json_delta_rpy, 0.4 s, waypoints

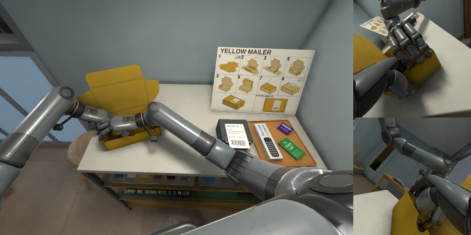R 525 140 59, 6 69 -72, 4 72 69, 37, tips 16 24 124, 26 77 125, 6 78 125, -15 76 121. L 597 164 22, 0 -1 -100, 7 100 -1, 6, tips 16 -35 123, 25 -59 123, 6 -55 125, -13 -54 121. Base. Head -17 50. Camera 119 -23 593, 62 -19 -76, -29 -96 0

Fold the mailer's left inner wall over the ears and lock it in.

{"right": {"position": {"x": 3.1, "y": -0.4, "z": -2.6}, "rotation": {"roll": -0.1, "pitch": 0.4, "yaw": 0.1}, "grip": 0.16, "thumb": {"thumb_x": 1.9, "thumb_y": -1.9, "thumb_z": 0.0}, "index": {"index_x": -2.0, "index_y": -16.5, "index_z": -2.0}, "middle": {"middle_x": 0.0, "middle_y": -17.5, "middle_z": -2.8}, "ring": {"ring_x": 1.0, "ring_y": -12.6, "ring_z": -0.9}}, "left": {"position": {"x": 3.0, "y": 0.1, "z": -2.1}, "rotation": {"roll": 0.0, "pitch": 0.5, "yaw": 0.0}, "grip": 0.00, "thumb": {"thumb_x": 0.4, "thumb_y": -6.4, "thumb_z": -1.8}, "index": {"index_x": 1.0, "index_y": 0.3, "index_z": -0.1}, "middle": {"middle_x": 0.0, "middle_y": 5.1, "middle_z": -2.0}, "ring": {"ring_x": 0.0, "ring_y": 1.8, "ring_z": -1.1}}, "head": {"pan": 0.1, "tilt": 0.0}}
